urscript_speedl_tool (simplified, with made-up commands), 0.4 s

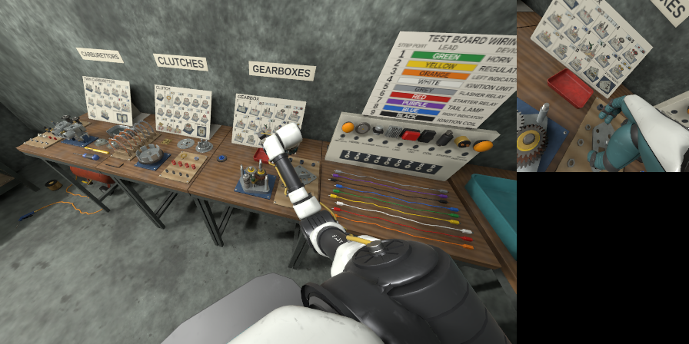R 115 527 593, -1 100 1, 25 0 97, 56, tips 15 11 124, 23 82 125, 7 81 125, -10 40 66, -22 39 60. Base. Head -29 46. Camera 688, 0 72 69, 100 0 0

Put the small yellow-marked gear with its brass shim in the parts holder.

speedl(in_tool([0.182, -0.097, 0.010, 0.00, 0.01, 0.39]), a=5)
rq_move(107)
set_thumb([0.000, 0.000, 0.000])
set_index([0.000, 0.000, 0.000])
set_middle([0.000, 0.000, 0.000])
set_ring([0.000, 0.000, 0.000])
set_little([0.000, 0.000, 0.000])
set_base([0.000, 0.000, 0.000])
set_head([0.00, 0.00])
